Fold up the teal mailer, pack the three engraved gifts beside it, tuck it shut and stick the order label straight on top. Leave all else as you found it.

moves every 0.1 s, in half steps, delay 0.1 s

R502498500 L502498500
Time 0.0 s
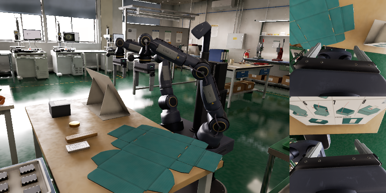C516 R454570613500600500437500578110e528532628 L498564506500600500437500578110e569537511

R502496500 L502496500
R504490499e500492500 L504490499e500492500
R504480499e500482500 L504482499e502480500
R504472499e500472500 L504472501e502470500
R502466500e500464500 L502466502e500464500
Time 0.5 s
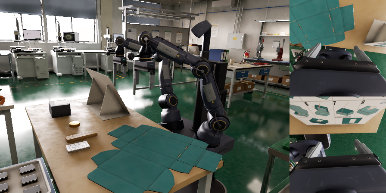C516 R454567613500600500437500578110e528530628 L498561506500600500437500578110e569535511

R502456500e500458500 L502456500e498460500
R504450499e498458498 L502450500e496460501
R504446499e498458498 L502446500e494462501
R502448500e498458498 L504450499e496460501
R502452500e498458498 L504454499e500458500
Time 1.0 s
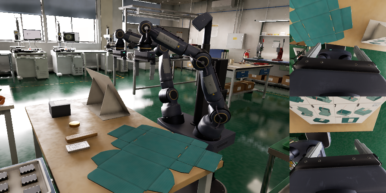C516 R454555613500600500437500578110e528520628 L498549506500600500437500578110e568525511

R504456499e500458500 L504458499e500458500
R504458499e500458500 L502458500e500460500
R502456500e500458500 L502456500e498460500
R502456500e500456500 L504456499e500456500
R504456499e500456500 L504456499e502456500
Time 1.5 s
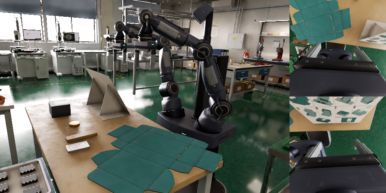C516 R454543613500600500437500578110e528508627 L498537506500600500437500578110e568514511

R504454499e500456500 L504454499e500458500
R502456500e500458500 L502456500e500458500
R502456500e500458500 L502458500e500458500
R504456499e500456500 L504458499e502456500
R504456499e500456500 L504456499e500456500
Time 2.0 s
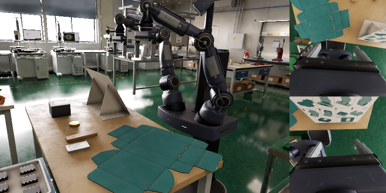C516 R454532613500600500437500578110e527496627 L498525506500600500437500578110e568502511

R504456501e500456500 L504454499e500458500
R502452500e500456498 L502454500e498458500
R502454500e500458498 L504456499e500458500
R504456499e500458500 L504458499e500458500
R504458499e500458500 L504458499e500458500
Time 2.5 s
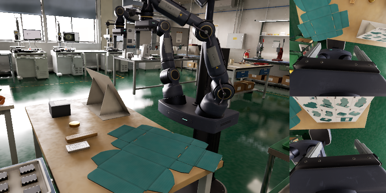C516 R454520613500600500437500578110e528485627 L498514506500600500437500578110e568490511

R504458499e500458500 L504456499e500458500
R504456499e500458500 L504456499e500458500
R504456499e500460500 L502458500e498460500
R502458500e500460500 L502458500e500460500
R502458500e500458500 L504458499e500458498
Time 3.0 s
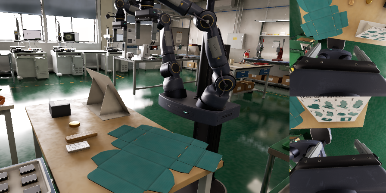C516 R454509613500600500437500578110e528473627 L498502506500600500437500578110e568479511

R504462499e502458500 L504462499e504456497
R504466499e504456501 L504468499e508454497
R504476499e502468502 L504476501e506466499
R504486499e500486500 L504486501e502486500
hold
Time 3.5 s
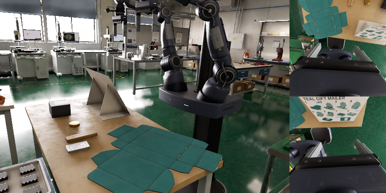C516 R454501613500600500437500578110e528462628 L498494506500600500437500578110e570467511

hold
R504496499
L504498499
hold
B500500502
B500500512
B501499529
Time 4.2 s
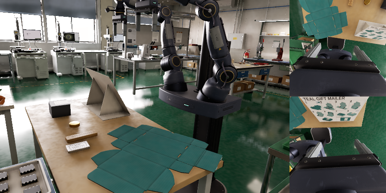C516 R454500613500600500437500578110e528462628 L498494506500600500437500578110e569467511

B502498545
B503498558
B503498563
B502498565
B502499557
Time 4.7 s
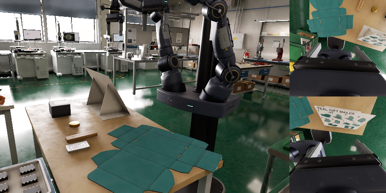C516 R447501585500600500423500564110e516462613 L511494489500600500423500564110e582467508

B502499547
B501499532
B500500514
hold
hold
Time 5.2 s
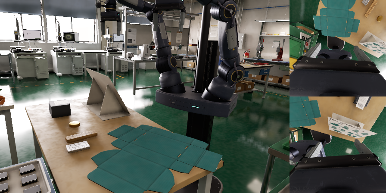C516 R446501568500600500416500554110e512462606 L522494481500600500416500554110e588467508

hold
hold
R512510460500500500460 L525516466500500500460
R522524418500500500460 L545534433500500500460
R527530397500500500460 L556542415500500502460
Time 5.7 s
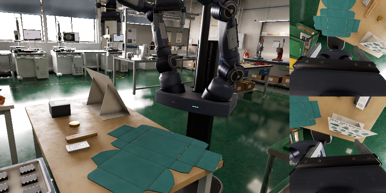C516 R447501566501600500416500554110e511462606 L523495479500600500416501554110e590467507

R526530399 L554542415
R524528403498500500460 L551542420
R524528403498498500460 L551546422500498498460
R524530403500498500460 L550554426500498500460
R524534403500500502460 L544562431498500500460
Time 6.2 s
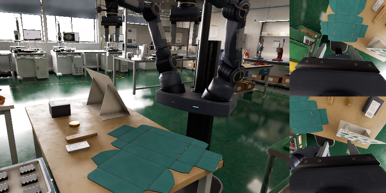C516 R453510539501600500416500554054e505463596 L537508456500600500416500554069e599467500

R525540407498500502460 L540572440498500500460
R523546410 L537582446500500500460
R520556416 L531588453
R519566422 L525592462
R517574435 L520594473
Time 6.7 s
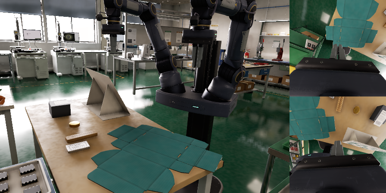C516 R459524511500600501416500554000e498466577 L547531439500600501416500554000e604469492

R516582441 L517598479
R513588452 L513598482
R510594460 L512600484498498500500
R507598467 L512602484
R506596473 L510600486
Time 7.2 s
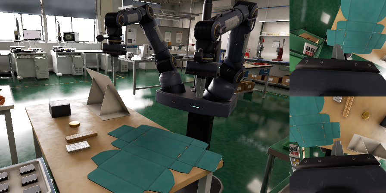C516 R462546498500600501416500554000e495470567 L551556433500600500416500554000e602473487

R507600477 L512604486
R506600475 L510602486
R508600475 L510600484
R508600475 L512600484
R508602475 L512602484
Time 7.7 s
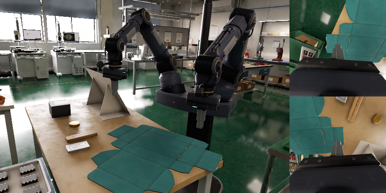C516 R463573490500600501416500554000e490477554 L553584429500600500415500553000e597482478

R506598475 L510592486
R506598475 L507558493
R507594477
R504556487
R502516498498498500500
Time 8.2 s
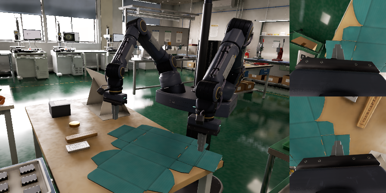C516 R465600483500600501416500554000e486491540 L555603426500600500415500553000e593491470

hold
hold
hold
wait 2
R502496502 L502498502
hold
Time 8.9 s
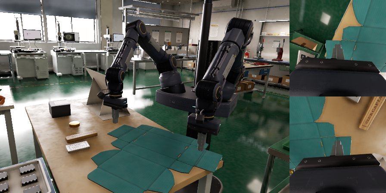C516 R465603482500600500415500553000e486493539 L555603426500600500415500553000e593491471

hold
hold
R495530493 L493530497
R490564485 L486562490
R490580485 L486578490
R493574491 L489574494
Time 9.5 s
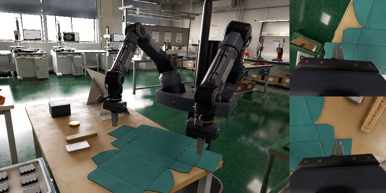C516 R464609481500600500415500553000e484498535 L554609425500600500415500553000e590496468

R498554498 L496554499
R500536500 L498536502
R502520502 L500520502
R502514502 L502514502
R502510502 L502510502
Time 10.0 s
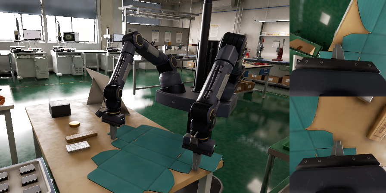C516 R463623479500600500415500553000e482508530 L552623424500600500415500553000e586506464

R500510500 L502510502
L500506502
hold
hold
R504504499 L497504505
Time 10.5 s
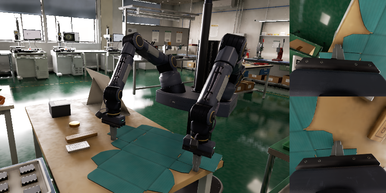C516 R463624479500600500415500553000e482508530 L552624424500600500415500553000e586507464

R508502497 L495502505
R509502495 L491500507
R511502494 L489500508
R511502494 L493500507
R512498496 L495498507
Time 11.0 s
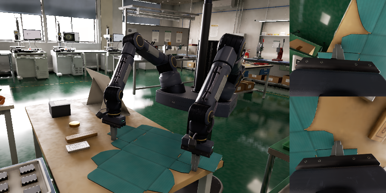C516 R464624479499600500415499553000e483508529 L551624424501600500415501553000e585507464

R512486496 L495484507
R512470496 L495468507
R513458494 L489458510
R517458491 L485460510
R521462489 L482464513
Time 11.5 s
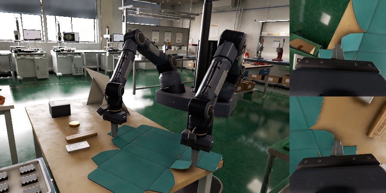C516 R465617478499600500415499553000e485503531 L550617425501600499415501553000e585502467

R524464486 L478464515
R528470486 L476468518
R526478486 L478478515
R508504499 L495502505
R489528510 L515528492
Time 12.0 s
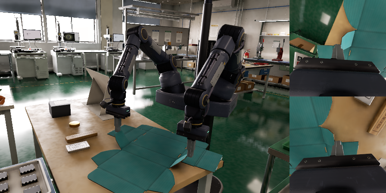C516 R469611475499600500415499553000e487499531 L546610427501600499415501553000e585498469

R480546515 L524546486
R480550515 L522550487
R488542512 L517540491
R493526509 L512524496
R500506502 L502508502
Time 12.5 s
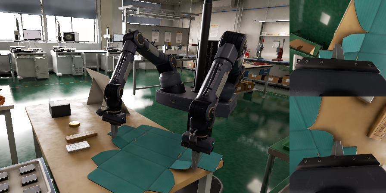C516 R464622479500600500415500553000e483506530 L551621424500600500415500553000e586504465

R508492497 L493492507
R513478494 L489478510
R515468494 L487468510500500502500
R523460489497500494500 L480460515505500505500
R534460483494500489500 L471460520508500511500
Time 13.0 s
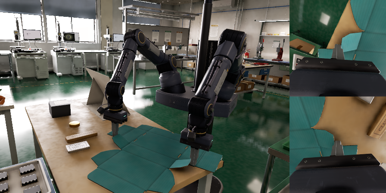C516 R466617477500600500415500553000e484504530 L549617426499600500415499553000e586502466

R547464473487500480500 L456464529513500520500
R561472465481500470500 L443472539518500528500
R567488460481500466500 L435488542519500532500
R565498460479500469500 L435498542519500534500
R561514465482500472500 L441514539519500530500
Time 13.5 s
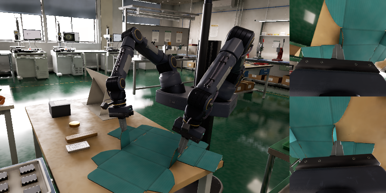C516 R481610467525596484419529551000e479504536 L534610435475596515419471551000e594502463

R554528470484500476500 L449528536516500524500
R543538475490500485500 L458538528510500515500
R532540483 L471540520
R521534491500500498500 L484534513500500502500
R510526497 L493524507
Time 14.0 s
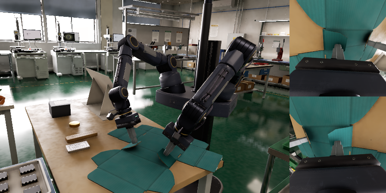C516 R492619461535591478423542548000e476512534 L524619441465591523423458548000e593510459

R504512499 L499512504
R500498502500500502500 L502498502498500498500
R489474508508500513500 L513472494492500487500
R474450518516500526500 L526450486484500474500
R458442530519500532500 L543444475479500469500
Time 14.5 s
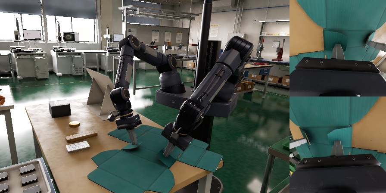C516 R490618462530594482421535550000e478512532 L525617440470594519421465550000e591510460

R443452541519500532500 L562452467481500470500
R435468556516500526500 L580468466484500476500
R436484572513500518500 L595486472489500481500
R439496582510500515500 L598498479489500483500
R444502583508500515500 L599500485490500485500
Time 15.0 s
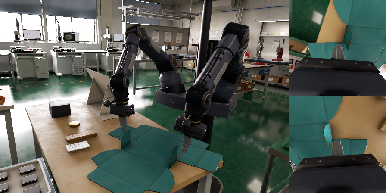C516 R475609476508600495416509553000e486498534 L544609433492600505416490553000e589496469

R455508590508500511500e487480532 L601506497492500489500
R463512592505500507500e481482537 L600514507495500491500
R468516596503500506500e479486537 L601518513
R469520593 L597520514
R475534580 L585534512
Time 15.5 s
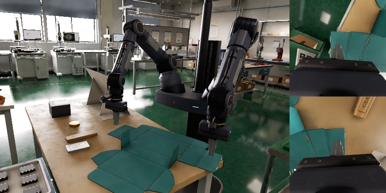C516 R463612500500600500415500553000e482491543 L571612433500600500415500553000e598490470

R479546566 L566548508
R489546538 L537546505
R498536512 L513536504
R502524502 L503524504
R502514500 L500514502
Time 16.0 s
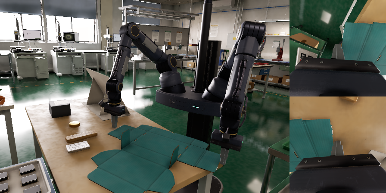C516 R460623511500600500415500553000e477495546 L582623434500600500416500554000e603494465

R500506500 L500506502
hold
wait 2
R504502497 L498498502
R508500497 L494498503
R511500494 L493498505
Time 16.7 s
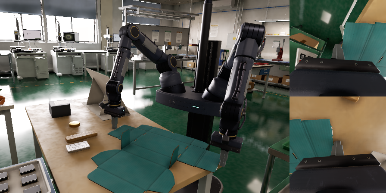C516 R460624511500600500415500553000e476497545 L582624435500600500415500553000e602496464

R509502495 L495498505
R510502497
R508498497 L493496507
R508486497 L491482507
R508470497 L489466510
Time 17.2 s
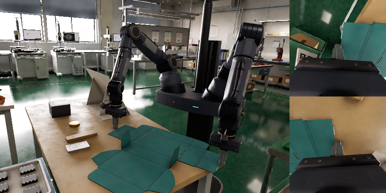C516 R461624510499600500415499553000e478496544 L581624435501600499415501553000e601495465

R512460496 L488458512
R517460491 L484462513
R523462489 L480462513
R526464486 L476464516
R530466483 L472468518
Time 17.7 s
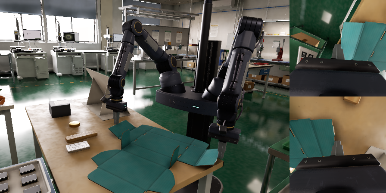C516 R463615509499600501415499553000e481490547 L579615436501600499416501553000e602489470

R532470481 L469472521
R537476478 L465476523
R534484481 L469484521
R506506497 L496506503
R472530518 L530530483
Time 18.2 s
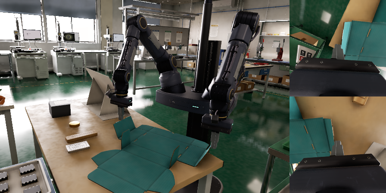C516 R470608505499600500415499553000e486485547 L572608441500600500416501554000e600484475

R459544526 L543544475
R465540523 L536540481
R482500515 L521500489
R501458508 L505458505
R538454513 L494454541
